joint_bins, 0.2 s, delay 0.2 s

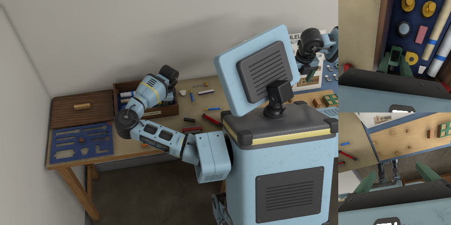R joints -3 136 82 119 -41 98 -104, 322 -174 272, 0 0 -100, 0 -100 0, 110. L joints 133 65 -96 111 -89 100 -43, 470 369 42, -3 15 -99, 100 2 -3, 27. Torso joints 331. Base. Camera -473 448 1183, 62 -7 -79, -14 -99 -3

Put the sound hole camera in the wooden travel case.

128 128 128 128 128 128 128 255 127 128 128 128 127 127 127 53 128 128 128 128
